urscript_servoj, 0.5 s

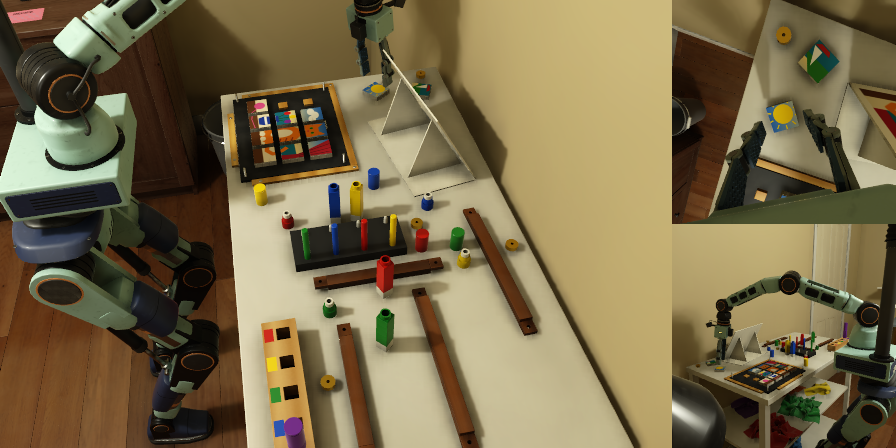R joints -30 64 -14 52 16 58 -18, 670 294 866, 11 7 -99, 57 -82 1, 64. Torso joints 357. Base. Camera 383 -996 1730, 9 68 -73, 98 -17 -4
servoj([-0.5320, 1.1167, -0.2515, 0.9080, 0.2850, 1.0161, -0.3123])
rq_move(137)
set_torso([0.357])
set_base([0.000, 0.000, 0.0000])

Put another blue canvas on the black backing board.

servoj([-0.5229, 1.1420, -0.2381, 0.8918, 0.2889, 1.0041, -0.3375])
